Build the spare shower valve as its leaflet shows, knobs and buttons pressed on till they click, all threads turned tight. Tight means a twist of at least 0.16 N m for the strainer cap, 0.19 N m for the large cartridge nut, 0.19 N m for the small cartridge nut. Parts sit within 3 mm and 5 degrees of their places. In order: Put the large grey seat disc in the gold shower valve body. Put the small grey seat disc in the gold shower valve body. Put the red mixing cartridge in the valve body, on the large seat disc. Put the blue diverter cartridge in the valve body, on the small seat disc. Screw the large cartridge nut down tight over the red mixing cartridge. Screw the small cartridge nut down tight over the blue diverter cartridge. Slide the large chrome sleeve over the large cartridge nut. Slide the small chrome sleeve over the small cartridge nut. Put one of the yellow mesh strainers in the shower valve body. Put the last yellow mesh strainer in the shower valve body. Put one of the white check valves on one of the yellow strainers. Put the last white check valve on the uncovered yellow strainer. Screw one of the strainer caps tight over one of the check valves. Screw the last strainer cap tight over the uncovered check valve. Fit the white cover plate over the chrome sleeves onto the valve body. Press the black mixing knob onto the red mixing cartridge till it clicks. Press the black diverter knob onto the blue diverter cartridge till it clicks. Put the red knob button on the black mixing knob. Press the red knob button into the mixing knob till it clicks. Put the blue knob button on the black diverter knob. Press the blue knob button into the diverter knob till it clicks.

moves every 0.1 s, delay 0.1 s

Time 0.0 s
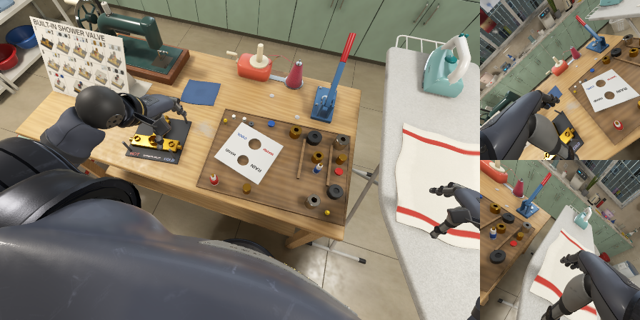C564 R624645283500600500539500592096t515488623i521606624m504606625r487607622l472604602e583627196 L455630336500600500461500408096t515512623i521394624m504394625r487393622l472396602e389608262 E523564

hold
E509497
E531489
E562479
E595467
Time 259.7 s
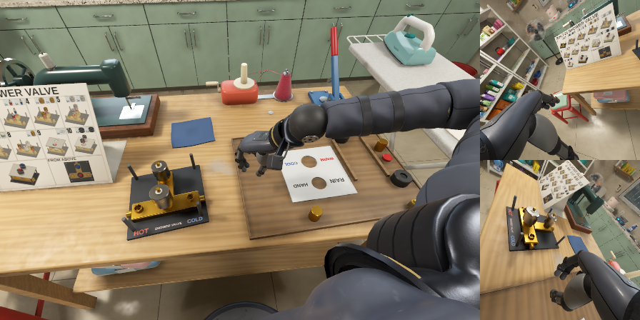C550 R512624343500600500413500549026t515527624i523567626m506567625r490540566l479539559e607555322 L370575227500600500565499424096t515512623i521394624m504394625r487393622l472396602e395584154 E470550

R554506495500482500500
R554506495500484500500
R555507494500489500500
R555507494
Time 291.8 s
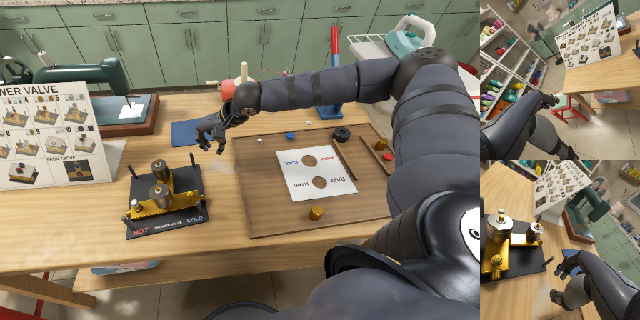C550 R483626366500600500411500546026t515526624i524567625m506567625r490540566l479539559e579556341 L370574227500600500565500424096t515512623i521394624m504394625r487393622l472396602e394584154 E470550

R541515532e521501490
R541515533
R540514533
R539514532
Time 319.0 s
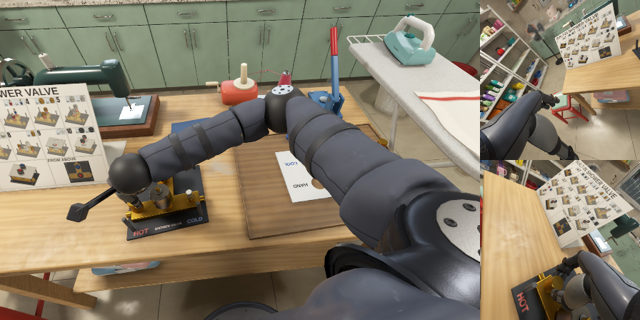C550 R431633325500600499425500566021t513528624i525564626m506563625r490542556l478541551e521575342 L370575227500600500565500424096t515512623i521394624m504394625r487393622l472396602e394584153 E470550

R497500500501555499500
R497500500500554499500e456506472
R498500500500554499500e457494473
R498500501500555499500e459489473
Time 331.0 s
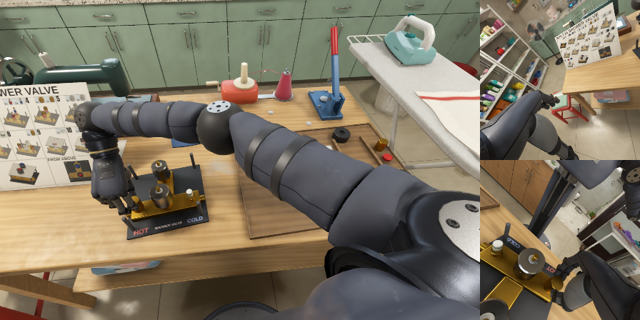C550 R431633325501600500520500402022t514528624i524565626m506564625r490540564l479539558e495572328 L370575227500600500565500424096t515512623i521394624m504394625r487393622l472396602e394583154 E470550

R501500499500554501500t506533486i496482493m499485493r500500497e557505531
R500500499500553501500r500500497l500500498
R500500499500549501500r500500497l500500498e543492519
R499500499500545501500t507533486l500500498e534482515
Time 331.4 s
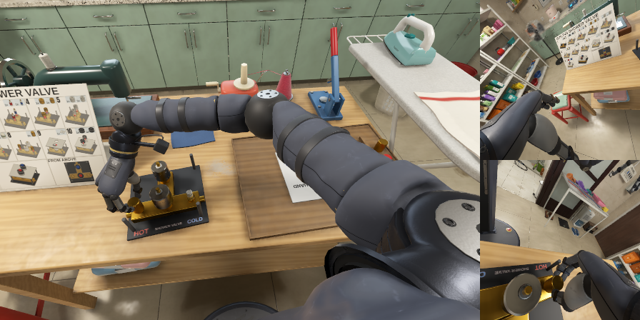C550 R430634325501600501447501415021t513528624i524564625m505563625r490540560l479539555e517575340 L370575227500600500565500424096t515512623i521394624m504394625r487393622l472396602e395584153 E470550

R499500499500540501500r500501497l500501498
R499500499499535501500
R499500499499533500500
R499500498500532500500t508534486r499501499l500501499e505491502
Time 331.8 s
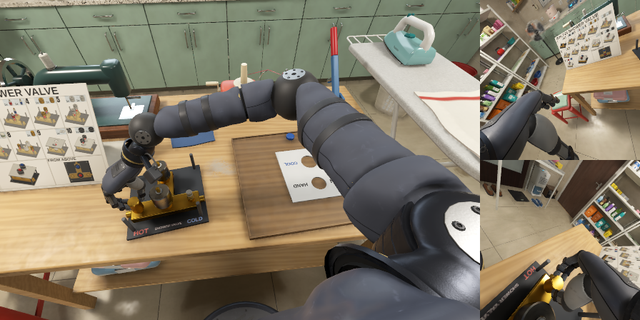C550 R430634325500600500408500461021t513528624i524564625m505563625r490541557l479540552e528567345 L370575227500600500565500424096t515512623i521394624m504394625r487393622l472396602e394584153 E470550

R499501498500533500500e505510500
R499500498500535500500e501519498
R499500498501537500500r500502499l500501499
R498501498501544500500
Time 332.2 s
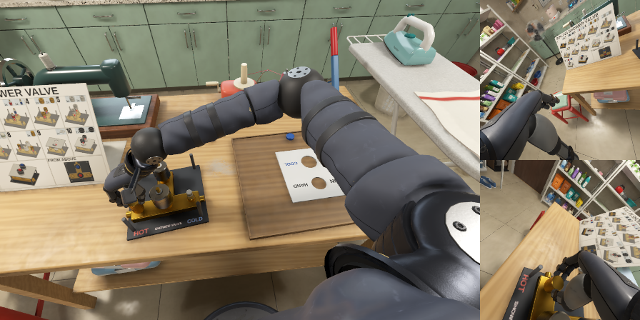C550 R431634325501600499400501510021t513528624i524564625m505563625r490542556l478541552e530568345 L370575227500600500565500424096t515512623i521394624m504394625r487393622l472396602e394584153 E470550

R497500498501551500500
R497500499501554500500e463516485
R497500499501554500500
R497500500501554500500e457516477
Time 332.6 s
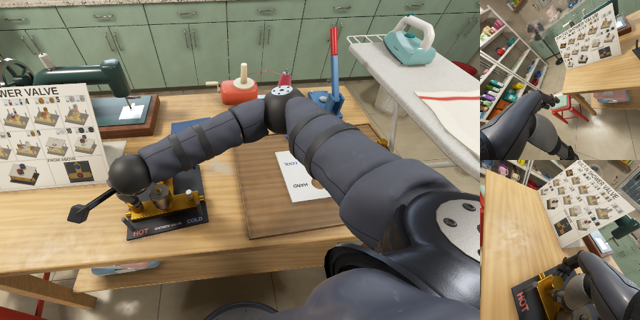C550 R430634325500600499431501573021t513528624i524564625m505563625r490543556l478542551e520575342 L370575227500600500565500424096t515512623i521394624m504394625r487393622l472396602e394584153 E470550

R497500500501554500500
R497500500500555499500t510534485e456507472
R497500500500555499500e458498472
R497500500501554499500e460490473
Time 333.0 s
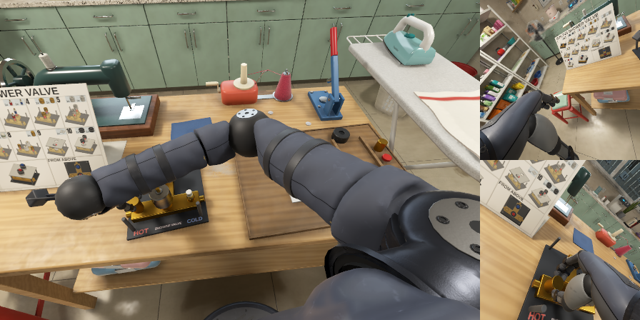C550 R430634325499600499505501600021t512528624i524564625m505563625r490543556l478542551e503581332 L370575227500600500565500424096t515512623i521394624m504394625r487393622l472396602e394584154 E470550

R498500501501550499500e465480477
R498499501501532499500
R498499501500512500500
Rt510533486i497481493
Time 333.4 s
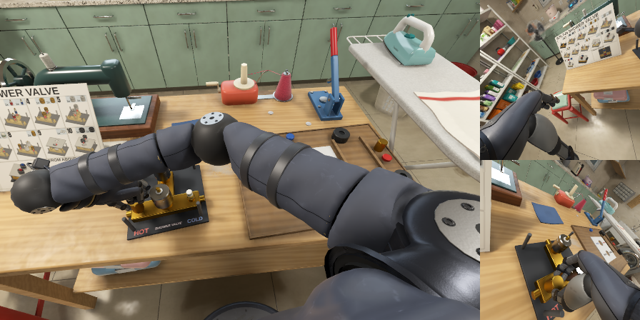C550 R431634325500600500564500577021t513529623i524565625m505564625r490543556l478542551e490576323 L370575227500600500565500424096t515512623i521394624m504394625r487393622l472396602e394584154 E470550

hold
Rt508525491i497485495m500488495
R498499502500495499500t503509498i498495499m500496499
R498499502500488499500t500499500i500501500m500501500e503493505
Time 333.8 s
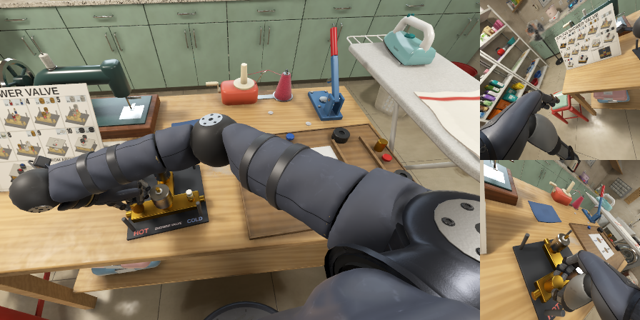C550 R431634325499600500567500574021t513529624i525565625m505564625r490543556l478542551e490576323 L370575227500600500565500424096t515512623i521394624m504394625r487393622l472396602e394584154 E470550

R498499501500480500500t500498500i500502500m500502500
R499499501500473500500t500498500i500503500m500503500
R499499500500462499500t500497500i500504500m500503500
R500500500500452499500t501496500m501503500r500498504l500498503
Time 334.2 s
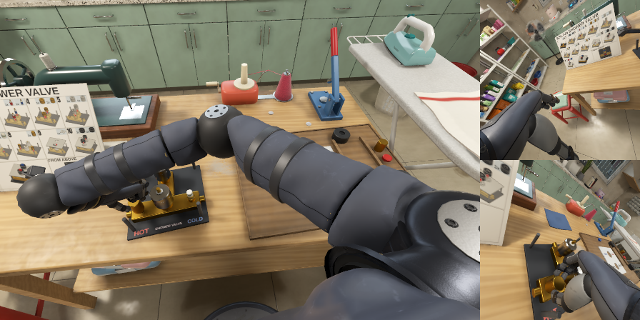C550 R430634325500600500544500590027t513526624i524567626m505568626r490543556l478542551e494573327 L370575227500600500565500424096t515512623i521394624m504394625r487393622l472396602e395584153 E470550

R501500500499447500500t501497500i500502500l500499503
R501500500499446500500t502499501r500498507l501498505
R501500500500446500500m501500500r500500504l501499503
R501500499500447500500t501501500r500500504
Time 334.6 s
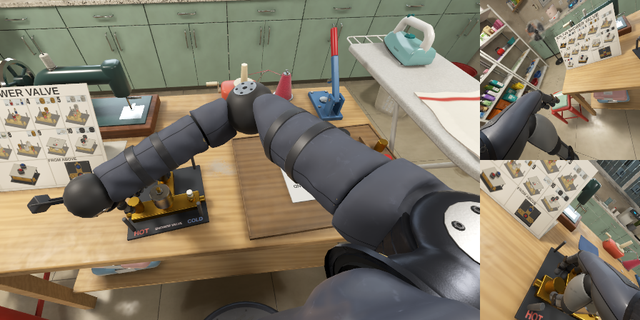C550 R430634325500600500470500595033t514522624i524570626m506571626r490541560l478540554e508568337 L370575227500600500565500424096t515512623i521394624m504394625r487393622l472396602e395584153 E470550

R500499500499447500500r500500502l500500502
R500499500499447500500r500500502e534486513
R501500501499454501500r500500502l500500502
R500500501499462501500e512485504
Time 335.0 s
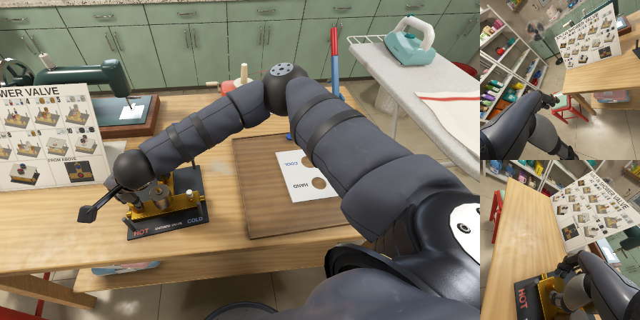C550 R430634324501600500415501553032t515523624i524571626m506571626r490541564l478540557e523563344 L370575227500600500565500424096t515512623i521394624m504394625r487393622l472396602e395584154 E470550

R500500501499465500500r500499501l500500501
R500499502499468500500
R500499502499471501500l501500501
R499499501500472501500
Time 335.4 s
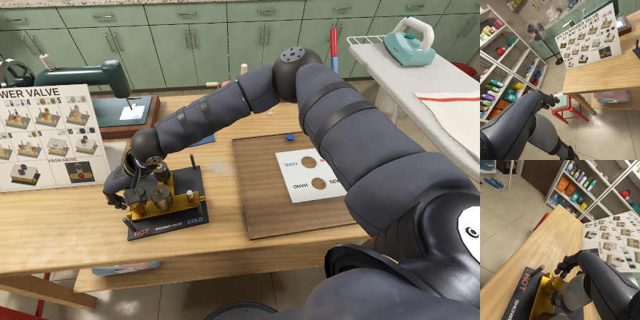C550 R431635324501600500400501491032t515523624i524571626m506571626r490540566l478540559e527557346 L370576227500600500565500424096t515512623i521394624m504394625r487393622l472396602e395584153 E470550

R499500501500471500500e501534498
R500500500500466500500e499547495
R501501500500462500500e489545490
R500501500500458500500
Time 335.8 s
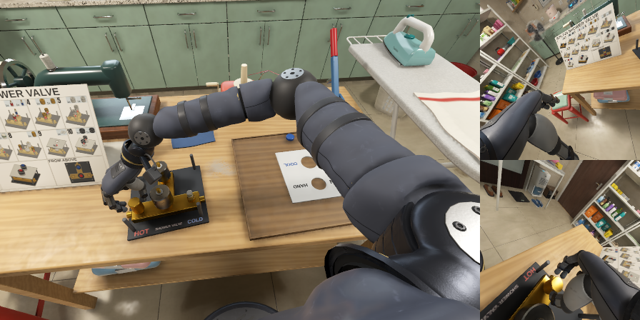C550 R430634324500600500414500449033t515523624i524571626m506571626r490540566l479540559e527569345 L370575227500600500565500424096t515512623i521394624m504394625r487393622l472396602e395584153 E470550

R500500500500452500500
R500500500500447500500
R500500500500446500500e444492474
R500500500500446500500
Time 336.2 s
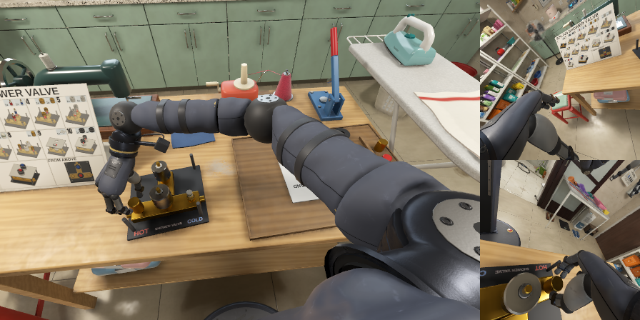C550 R431634325500600500467500405033t515523624i524571626m506571626r490540566l479540559e512577337 L370575227500600500565500424096t515512623i521394624m504394625r487393622l472396602e395584153 E470550

R500499501501446500500
R500499500502456499500
R500499500502477499500
hold
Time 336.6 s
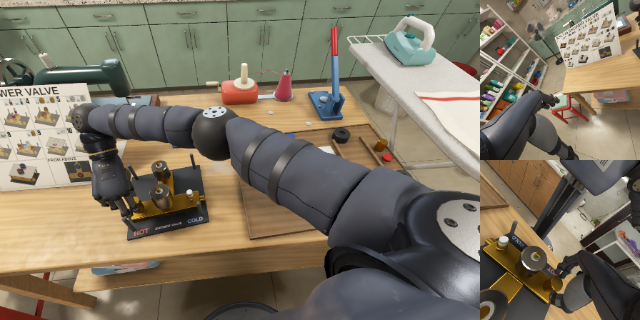C550 R431634324499600498535499406033t515523624i524571626m506571626r490540566l479540559e490573323 L370575227500600500565500424096t515512623i521394624m504394625r487393622l472396602e395584153 E470550

hold
hold
hold
R499500500500501500500t500503500i500496500m500496500
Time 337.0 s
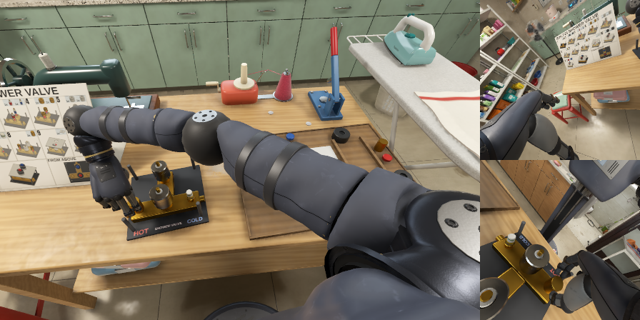C550 R431634324500600499546500411033t515523624i524571626m506571626r490540566l479540559e488573321 L370575227500600500565500424096t515512623i521394624m504394625r487393622l472396602e395584153 E470550

R500501501500503500500t500504500i500494500m500494500
R501501501500504500500i500494500m500494500
R501501500500504500500t500504501m500494500
R500500500500504500500t500506499i499496499m500496499
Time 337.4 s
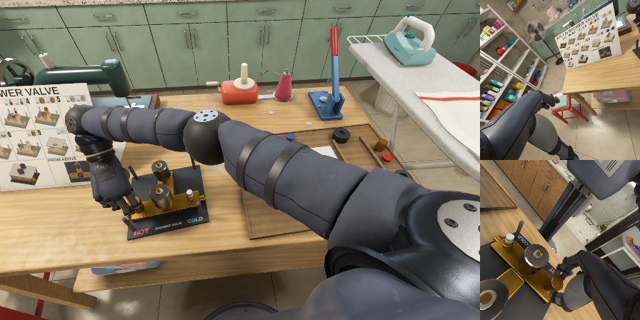C550 R431634325500600500543500410026t515526624i524566626m506566626r490540566l479540559e489573322 L370575227500600500565500424096t515512623i521394624m504394625r487393622l472396602e395584154 E470550

R500500501500507500500t502520494i498490497m499491496r500500498l500500498
R500501501500516500500t504532487i497484494m499485492r500500497
R500500500500525500500t505534485i497482493m499483491r500500497l500500497e526502522
R500500500500538500500t505535485i497479493m499482492r500500497
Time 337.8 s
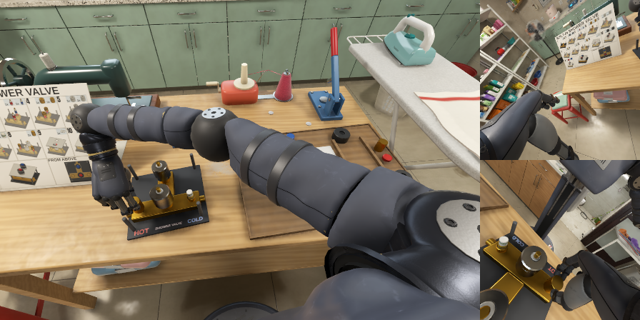C550 R431634325500600500530500405021t515528624i524565626m506564625r490540564l479540558e493574325 L370575227500600500565500424096t515512623i521394624m504394625r487393622l472396602e395584154 E470550

R500500500500548500500r500500497l501501498
R500500499500553501500r500500497l501501498e557506531
R501500499500553501500m501485493r500500497l500501498
R500500499500549501500
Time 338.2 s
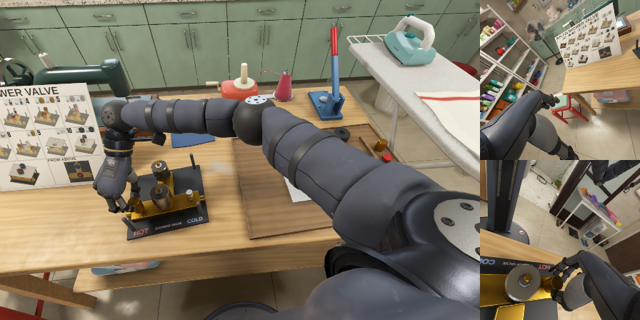C550 R430634325500600501465501406020t515528624i525564626m504561625r490540561l479540555e512576338 L370575227500600500565500424096t515512623i521394624m504394625r487393622l472396602e395584153 E470550

R500500499500544500500r500501497l500500498e533485514
R500501499500540500500
R500501498500536500500t506536484l500501498
R500501498500534500500
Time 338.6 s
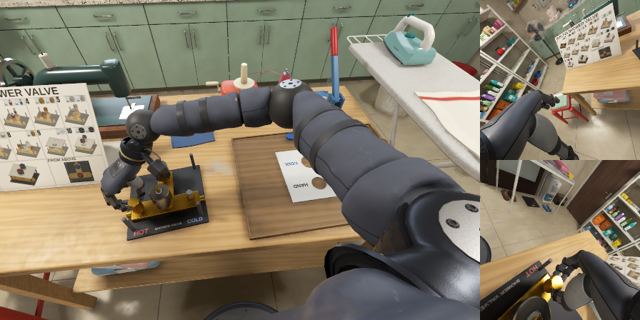C550 R430634325501600500414501450020t513528624i526563626m505562625r490541558l479541553e527571344 L370575227500600500565500424096t515512623i521394624m504394625r487393622l472396602e395584153 E470550

R500501497500533500500t507536484r499501499l500501499e507497502
R499501497500535500500e505518498
R499501498501537500500
R499501498501540500500t510536485r500502499
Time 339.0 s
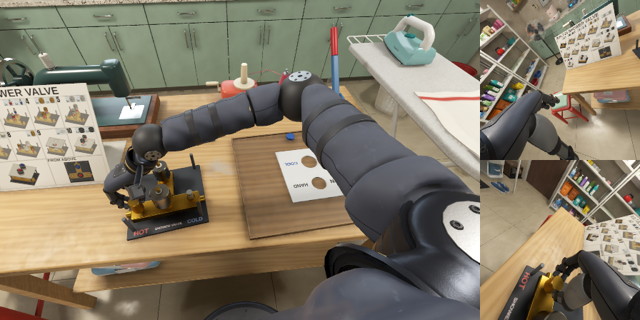C550 R431634325500600499400500499020t511528624i526563626m505562625r490541556l478542551e531571345 L370575227500600500565499424096t515512623i521394624m504394625r487393622l472396602e395584153 E470550

R498501498501546500500
R498501499501550500500
R497501499501552499500t510536484i495481492e462516484
R497501499500554499500
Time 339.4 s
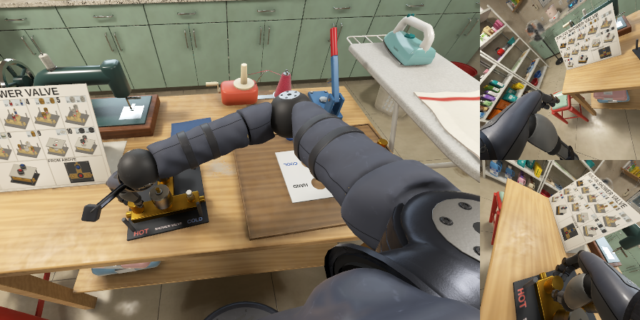C550 R431634325499600500421500561020t512528624i526563626m505562625r490543556l478542551e525579342 L370575227500600500565500424096t515512623i521394624m504394625r487393622l472396602e395584153 E470550

R497500499501555499500e454514475
R497500499501554499500
R497501499501554499500e456498474
R497501500500554499500t511536484e455480477
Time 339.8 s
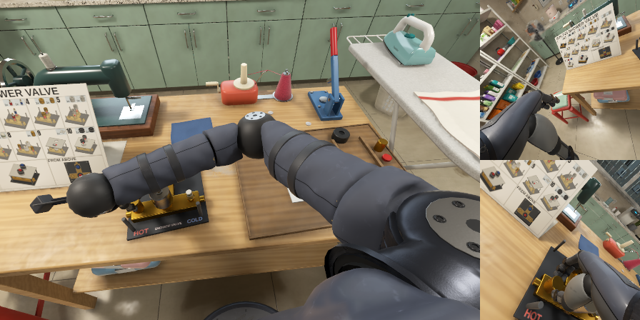C550 R431634325500600500489500599020t512528624i524563625m505562625r490543556l478542551e508585333 L370575227500600500565500424096t515512623i521394624m504394625r487393622l472396602e394584154 E470550

R497500500501554499500e459477476
R497500500501548499500e468480478
R497500501501528500500
R497500501500509500500
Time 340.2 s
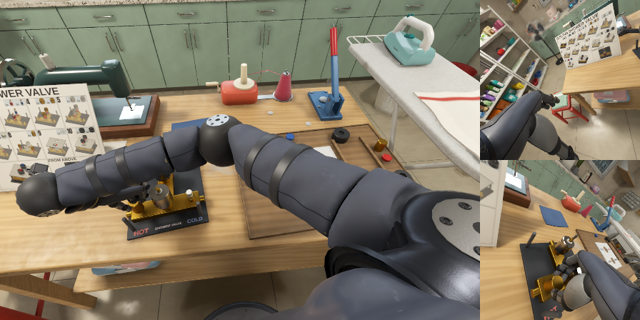C550 R431634325500600500562500579020t514528624i524564626m505563625r490543556l478542551e491577324 L370575227500600500565500424096t515512623i521394624m504394625r487393622l472396602e394584154 E470550

hold
R497500502
R497500502500498500500t506524492i497485496m501489496
R497499502500493500500t501506499i499496499m500497499
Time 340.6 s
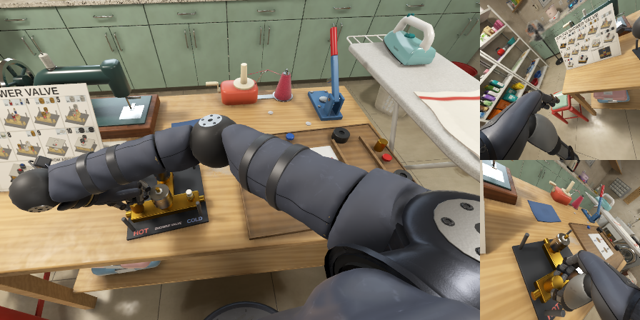C550 R431634325500600500568500574020t515528624i524565626m505563625r490543556l478542551e490576323 L370575227500600500565500424096t515512623i521394624m504394625r487393622l472396602e394584154 E470550

R497499502500486500500t500499500i500501500m500501500e503493506
R497499502500479500500t500498500i500502500m500502500
R498499501500471500500t501497500i500503500m500503500
R499500500500459500500t501495499i500505499m500504499r500499501l500500501
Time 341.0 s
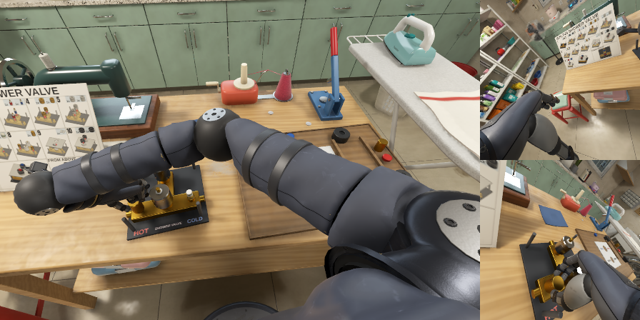C550 R430634325500600500553500585025t514526624i524567626m505566626r490543556l478542551e493574325 L370575227500600500565500424096t515512623i521394624m504394625r487393622l472396602e395584154 E470550

R500499500501450500500t500496500m501504499r500498504l501498503
R501499500500447500500t500498500i500502499l501497504
R500500500500446500500m501501500r500499506l500499504
R500500500500446500500t500501500m501500500r500499505l500500503
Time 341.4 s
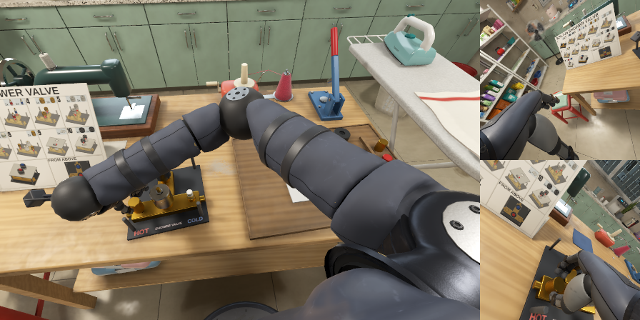C550 R430634325500600500486500599034t514522624i524571625m505571625r490541559l479540554e504569335 L370575227500600500565500424096t515512623i521394624m504394625r487393622l472396602e395584154 E470550

R501500500500447500500r500499504l500500503
R501500500499447500500r500500502e538487516
R501500500499448500500r500500502l500500502
R500499501500456501500
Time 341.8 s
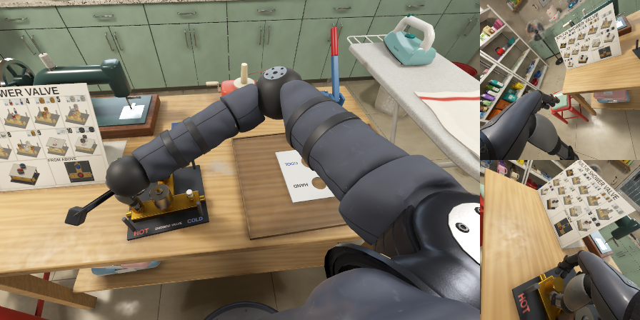C550 R430634324501600500419501558033t515523624i524571625m506571625r490540564l478540558e521564344 L370575227500600500565500424096t515512623i521394624m504394625r487393622l472396602e395584154 E470550

R500500501499463501500l501500501e512485504
R500500501499466500500l501499501
R499499502500469500500
R499499502500471500500
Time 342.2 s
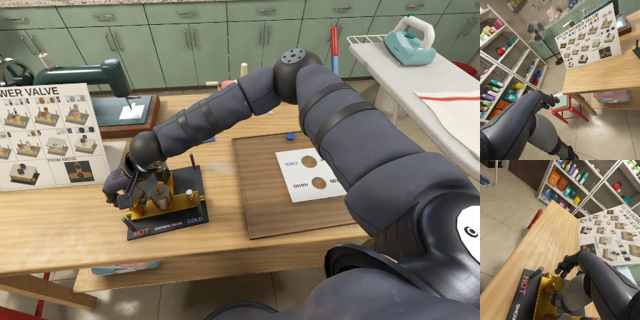C550 R431634324501600500400501507033t515523624i524571625m506571625r490540566l479540559e527558345 L370575227500600500565500424096t515512623i521394624m504394625r487393622l472396602e395584153 E470550

R499500502500472500500e503519500
R500500501499470500500e502539498
R501500500499465500500e498546494
R501500500500461501500t501501500e486539490
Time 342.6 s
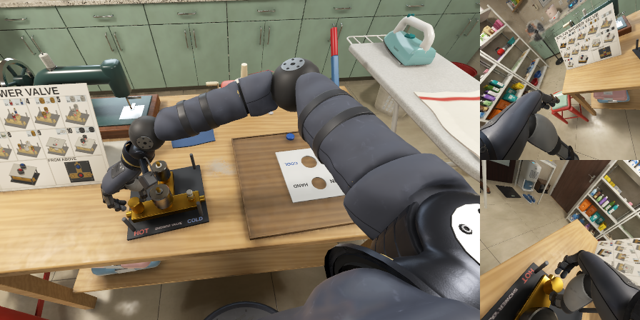C550 R430634324501600500409501459034t515522624i524571625m506571625r490540566l479539560e527565345 L370575227500600500565500424096t515512623i521394624m504394625r487393622l472396602e395584154 E470550

R500501500500456500500
R500501500500450500500
R499500500500447500500
R500500500501446500500
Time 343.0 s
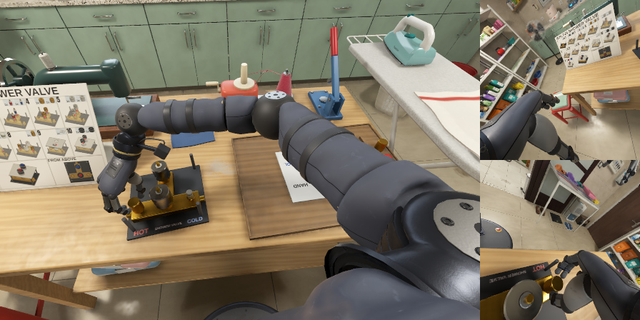C550 R431634325500600500453500412033t515523624i524571625m506571625r490540566l479539560e516577339 L370575227500600500565500424096t515512623i521394624m504394625r487393622l472396602e395584153 E470550

R500500500501446500500e441489465
R500500500501446499500
R500498500501460499500
R500498500502481499500
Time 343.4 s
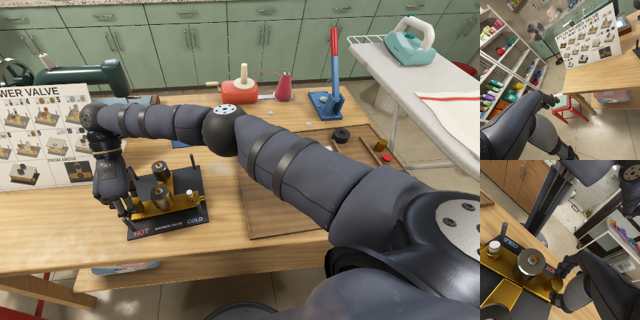C550 R431635324499600499531499405033t515523624i524571625m506570625r490540566l479539560e492574325 L370575227500600500565500424096t515512623i521394624m504394625r487393622l472396602e395584153 E470550

hold
hold
hold
hold
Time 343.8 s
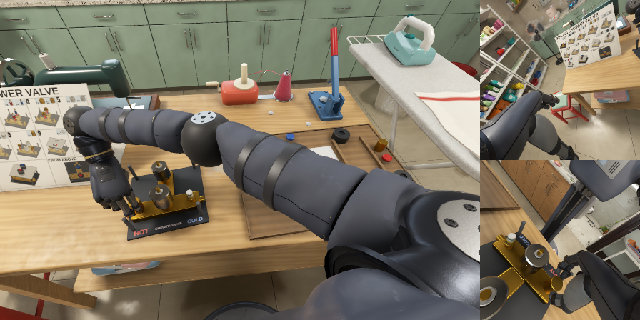C550 R431634324500600500546500411033t515523624i524571625m506571625r490540566l479539560e487573320 L370575227500600500565500424096t515512623i521394624m504394625r487393622l472396602e395584153 E470550

R499501500500502500500t500504500i500497500m500495500
R500501501500504500500
R501501501500504500500m500495500
R501501500500503500500t500501500i500497500m500495500
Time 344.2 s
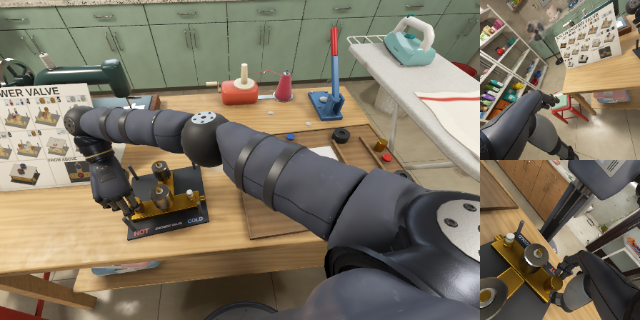C550 R430634325500600500544500410027t515526624i524569625m506567625r490540566l479539560e488573321 L370575227500600500565500424096t515512623i521394624m504394625r487393622l472396602e395584154 E470550

R500500500500504500500t500498500m500501500
R500500500500507500500i500497501m500501500
R500500500500516500500t500506499i499499500m500496499
R501500500500525500500t502520495i498493498m500489496r500501498l500500498e527504523
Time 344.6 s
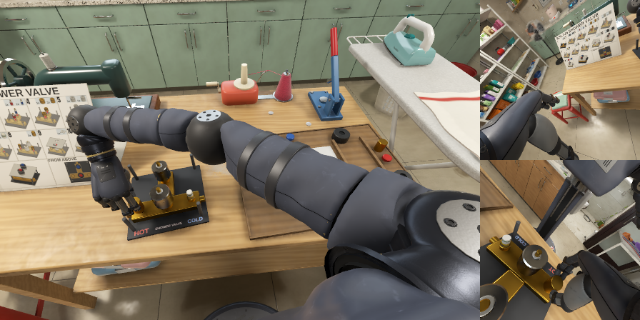C550 R430634325500600500539500408027t515525624i524567625m506566625r490540566l479539560e490574323 L370575227500600500565500424096t515512623i521394624m504394625r487393622l472396602e395584154 E470550

R501501501500537501500t503528491i498488496m499486495r500500497
R501500500500546501500t504530489i498486496m499485494r500500497l501500497e550505534
R501500500500550500500t505532487i498485495m499484493r500500497
R501500499500551500500t505533486i498484494r500500497l501501497
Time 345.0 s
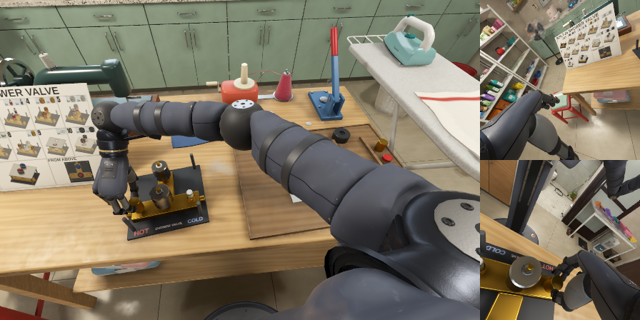C550 R430634325500600501486501401022t514528624i524566625m506563625r490540563l479539557e506576334 L370575227500600500565500424096t515512623i521394624m504394625r487393622l472396602e395584153 E470550

R500500499500550501500m500484492r500500497e547499519
R500500499500548501500r500500497l500500498e538486516
R500500498499543501500t506533486r500501497l500500498
R500500498499538501500
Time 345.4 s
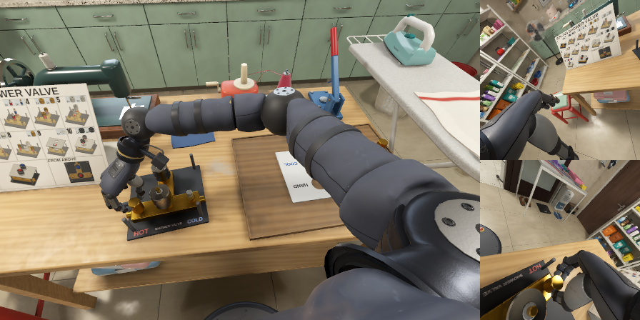C550 R430635325501600501423501437021t513528624i524565625m507563625r490540560l479540554e525574343 L370575227500600500565500424096t515512623i521394624m504394625r487393622l472396602e395584153 E470550

R500500497500534501500e512487505
R499500497500533500500t508534486i497486495r499501498l500501498e505494502
R499500497500533500500
R499500497500533500500
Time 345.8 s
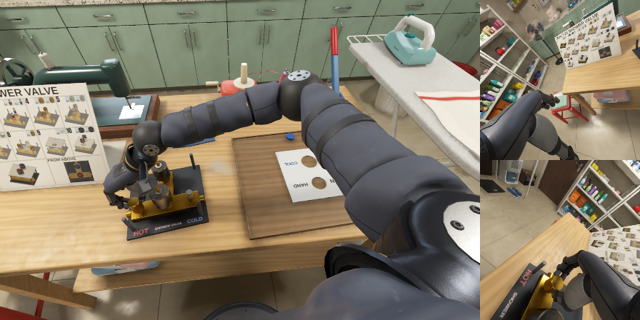C550 R431634325500600500401500485021t512528624i524564624m507563625r490541557l479540552e530569345 L370575227500600500565499424096t515512623i521394624m504394625r487393622l472396602e395584153 E470550

R498500497500538500500r500502499l500501499
R498500498500544500500
R497500498501548500500
R497500498501550500500e465514486
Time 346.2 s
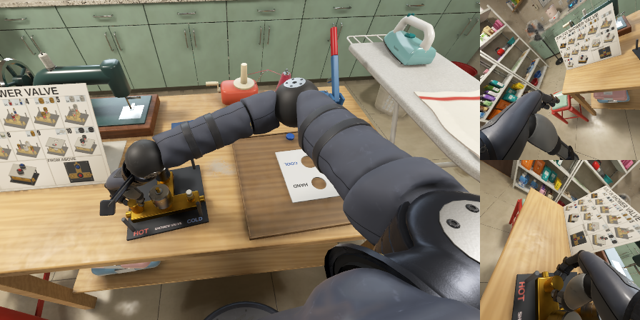C550 R431634325500600499409501541021t513528624i524565625m507563625r490543556l478542551e528573344 L370575227500600500565500424096t515512623i521394624m504394625r487393622l472396602e394584153 E470550

R497500498501551500500t509534485
R496500499501551500500
R496500499501536500500
R496500499501516500500
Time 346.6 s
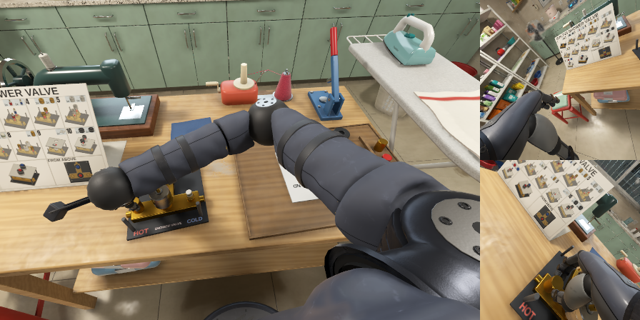C550 R431635325500600499462500593021t513528624i524564624m507563625r490543556l478542551e513580337 L370575227500600500565500424096t515512623i521394624m504394625r487393622l472396602e394584154 E470550

hold
hold
R496499499500493500500t510531488i498487496m499484493
R496498499500487500500t505515496i499494498m499493497e507492506
